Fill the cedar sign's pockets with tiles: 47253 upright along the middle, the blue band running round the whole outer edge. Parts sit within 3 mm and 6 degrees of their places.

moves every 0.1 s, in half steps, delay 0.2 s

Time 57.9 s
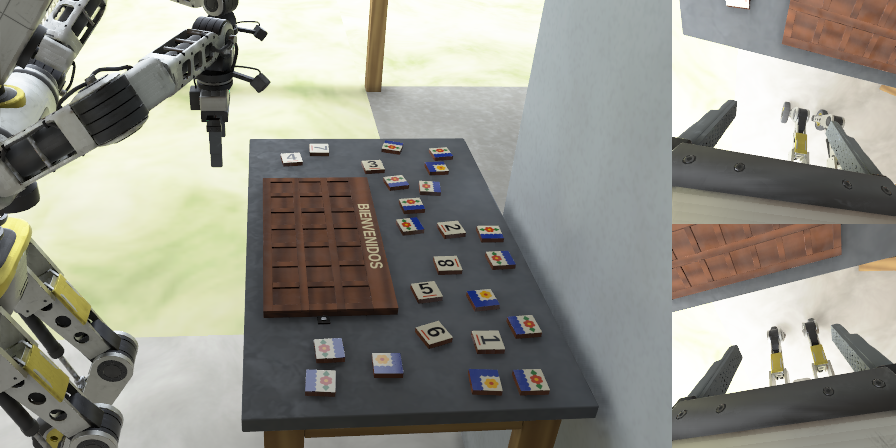C533 R451663557500600500508500400110e425613490 L444670634500600500508500400110e378611663

hold
B505500506
B518500521
L502502502 B534501538
R505504505 B545502551
B548503555
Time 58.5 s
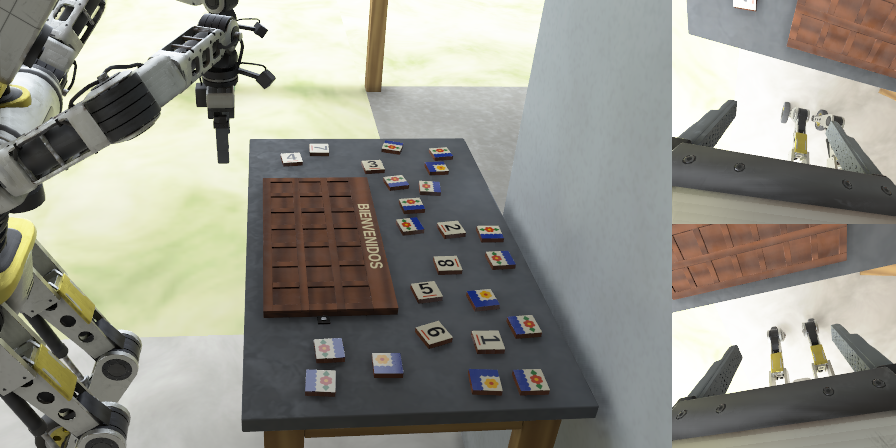C533 R458663564500600500514500401110e436613496 L446670641500600500514500401110e379611666

L498500502 B543502549
R498498499 B531501535
L499498498 B514500517
R497498495 L499498496 B508500503
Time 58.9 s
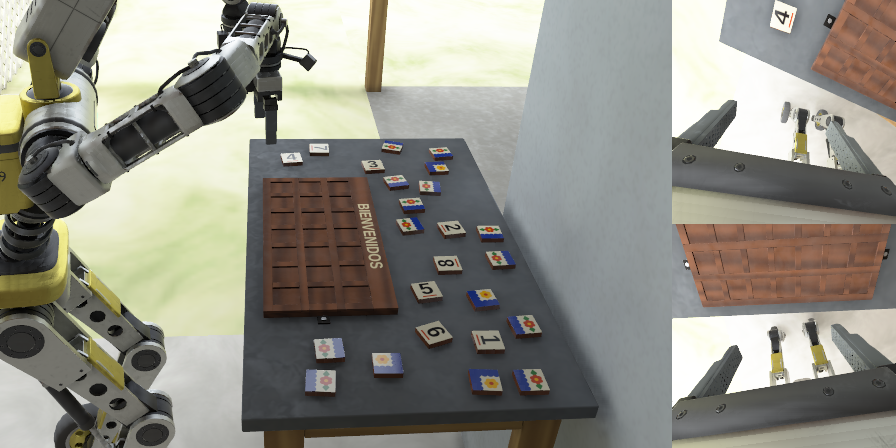C533 R474663585500600500529500404110e461613513 L451671658500600500529500404110e380611673

B517500498
B533500499
B547500500
B553500500
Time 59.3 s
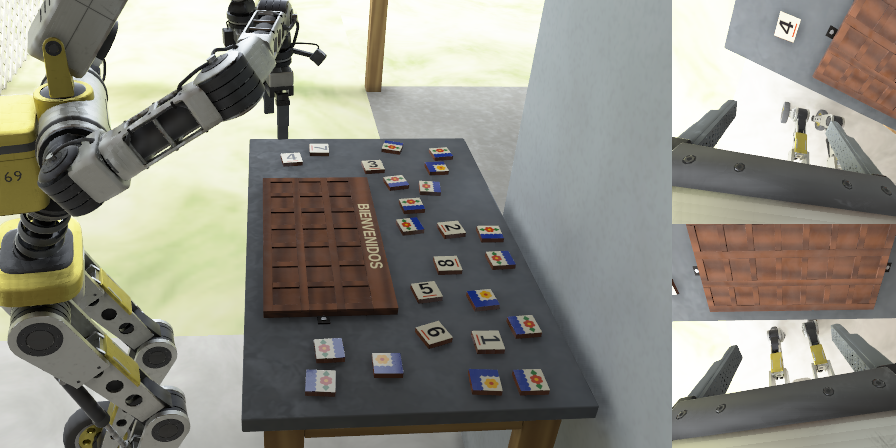C533 R481663587500600500529500404110e469613516 L457670660500600500529500404110e387611675

R500500500 B553500500
B546500500
B535500500
B519500500
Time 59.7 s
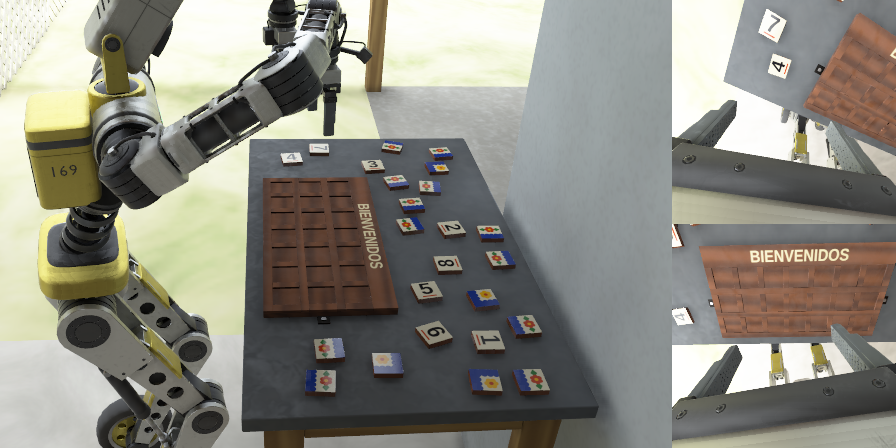C533 R503663594500600500529500404110e491613522 L480671667500600500529500404110e409611682

B509500496
B513500483
B529499466
R509504499 B543498452
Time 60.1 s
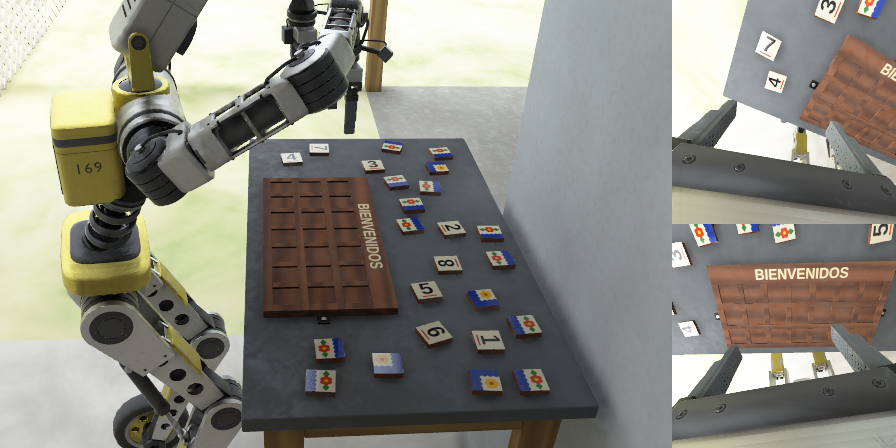C533 R510663593501600500527500404110e497613523 L488670668500600500527500404110e419611684

L509504498 B549498446
B546498449
B535499461
L498498502 B518500480
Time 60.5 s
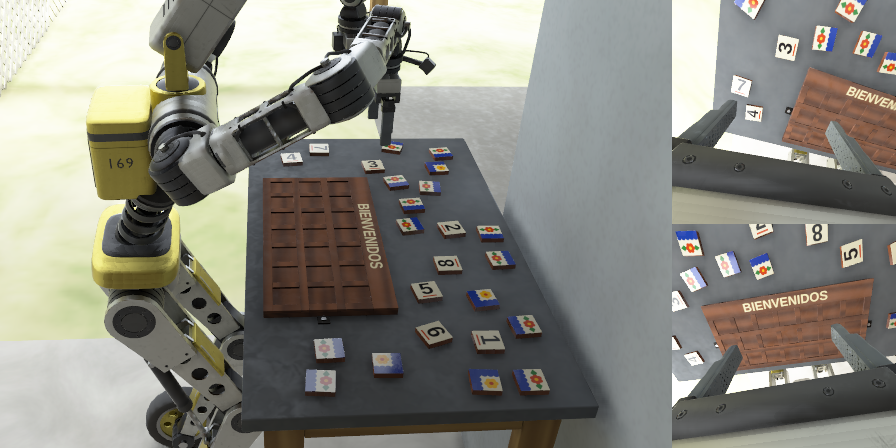C533 R533663581500600500512500401110e509613513 L523671658500600500512500401110e456611684

hold
R494496503 L492496503
hold
hold
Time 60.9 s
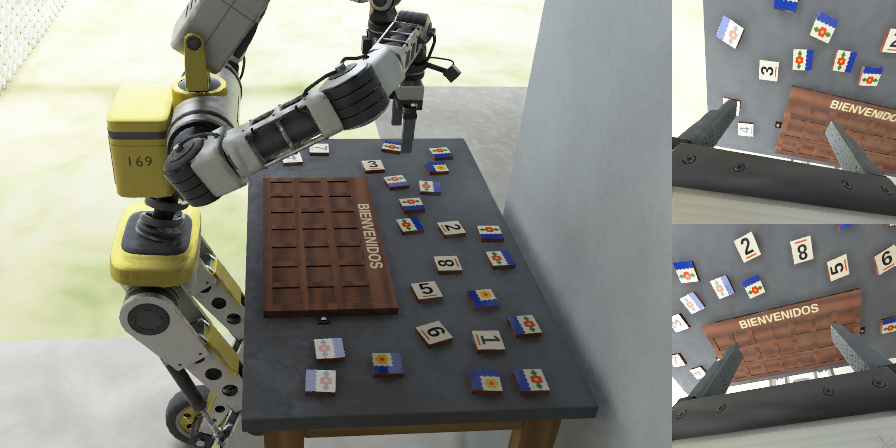C533 R538663578500600500508500400110e511613511 L530670655500600500509500400110e465611684

hold
R498500500
hold
hold
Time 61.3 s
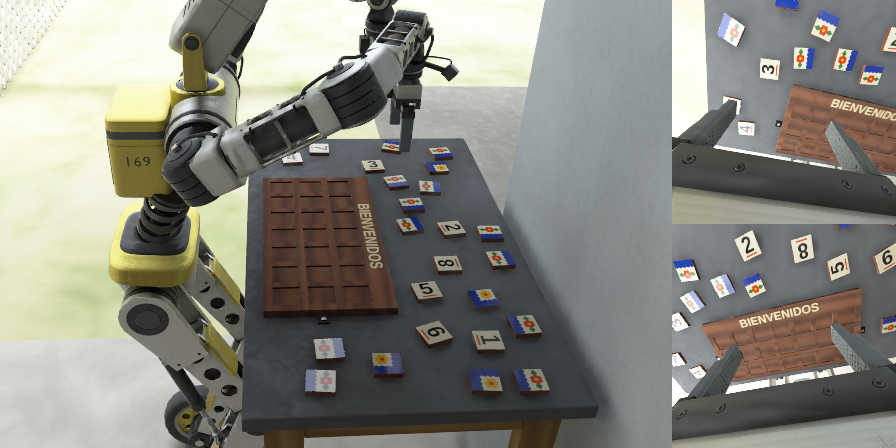C533 R538663578500600500508500400110e511613511 L530670655500600500509500400110e464611684

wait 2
E499510
E497534
E495562
E494579
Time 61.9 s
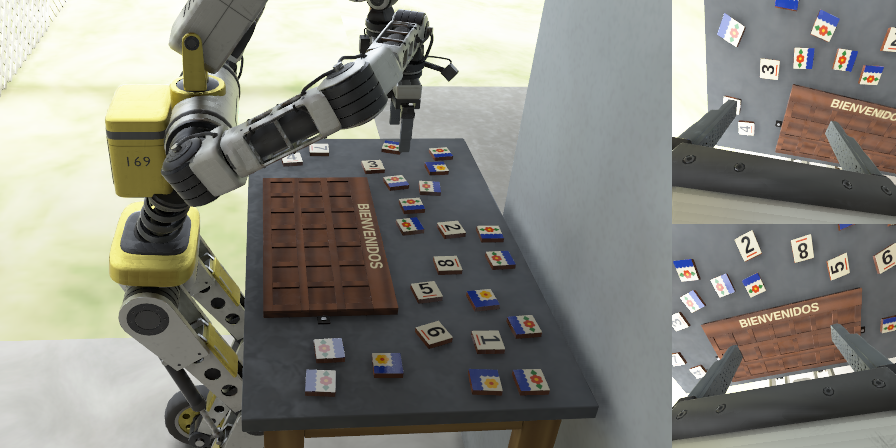C533 R538663578500600500508500400110e511613511 L530670655500600500509500400110e464611684

E495574
E497550
hold
hold
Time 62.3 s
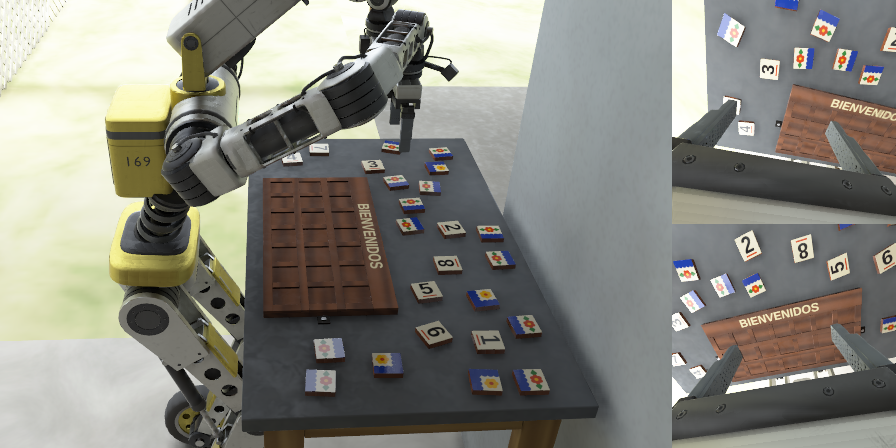C533 R538663578500600500508500400110e511613511 L530670655500600500509500400110e464611684

hold
hold
hold
hold
R510516505500498498500
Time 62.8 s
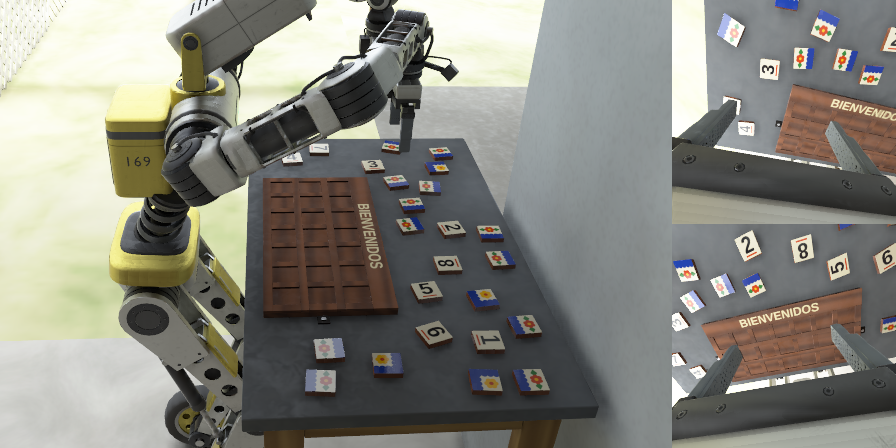C533 R538663578500600500508500400110e511613511 L530670655500600500509500400110e464611684

R523532510500498496460
R537550517501496494500
R546566522501494492500
R554580527501492490500
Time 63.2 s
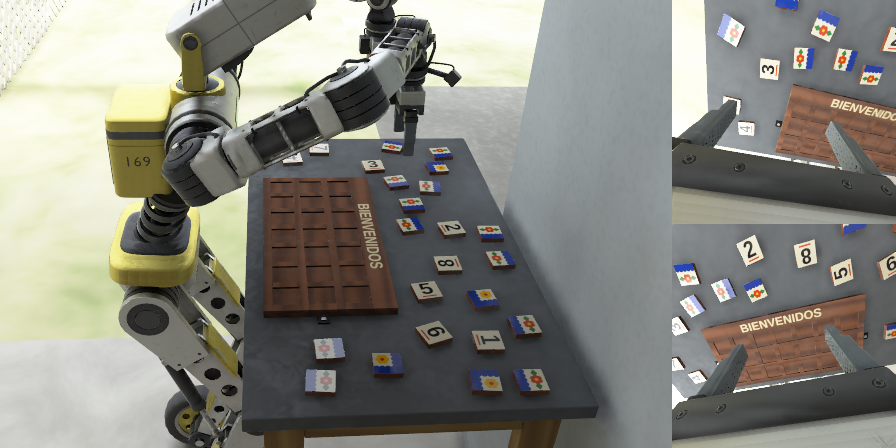C533 R542670580503600500510500401070e513616513 L530670655500600500509500400110e464611684

R562588529503492488500e519542534
R564590530503492486500
R564592530503492486500
R566594530503492488500
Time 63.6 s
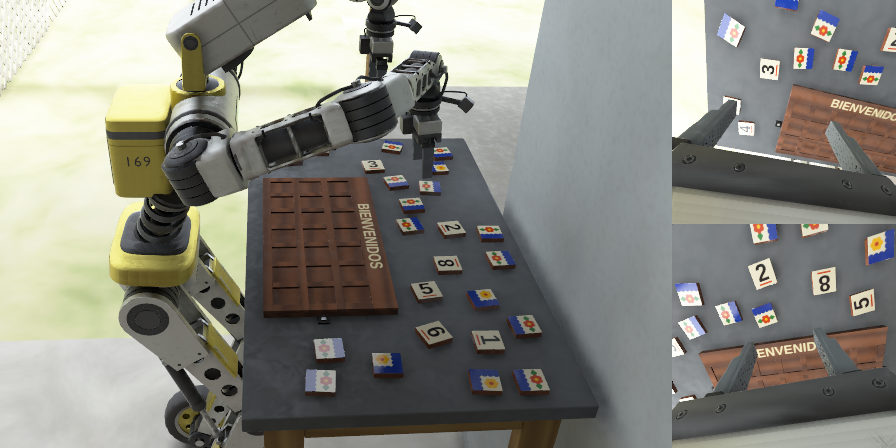C533 R556689586511599502516500401070e518626521 L530670655500600500509500400110e464611684

R564596530503492488500
R556590527503494488500e506562545
R548582522503496488500e502554544
R537564517503496492500
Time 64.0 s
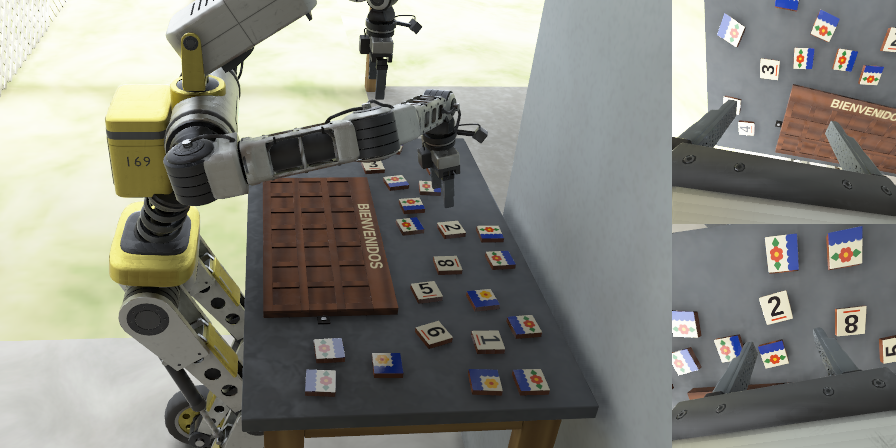C533 R569709593519598504522500402070e521641531 L530670655500600500509500400110e464611684

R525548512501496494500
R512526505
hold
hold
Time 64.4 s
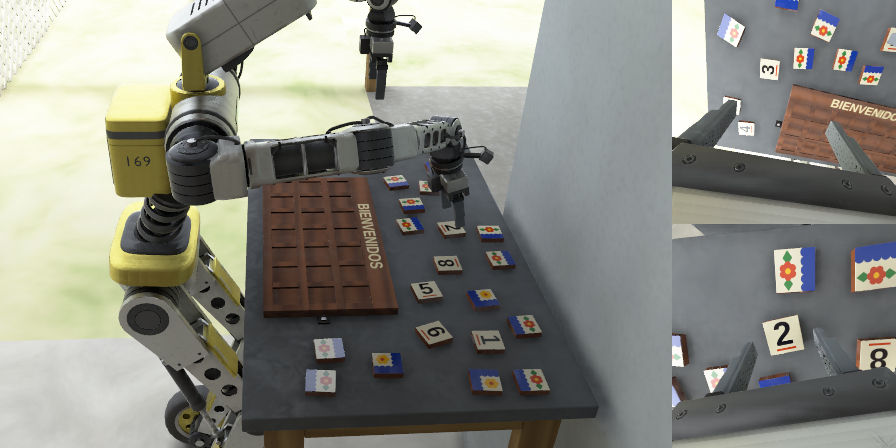C533 R575720595523597505524500403070e520649537 L530670655500600500509500400110e464611684

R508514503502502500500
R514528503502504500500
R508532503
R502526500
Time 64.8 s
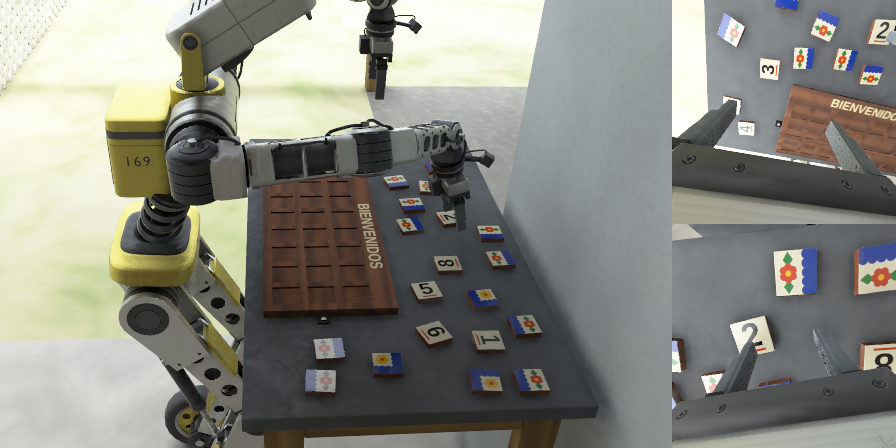C533 R576724596523597506523501403070e520652538 L530670655500600500509500400110e464611684

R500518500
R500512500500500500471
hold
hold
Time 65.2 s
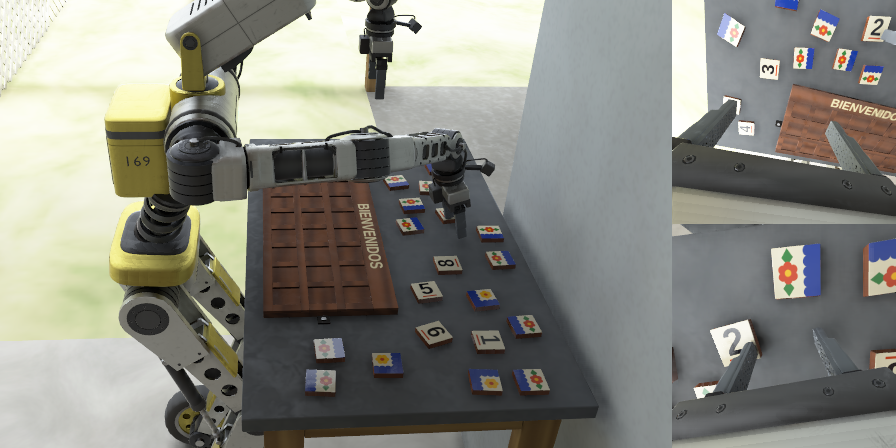C533 R576727596523597507523502403050e519655539 L530670655500600500509500400110e464611684

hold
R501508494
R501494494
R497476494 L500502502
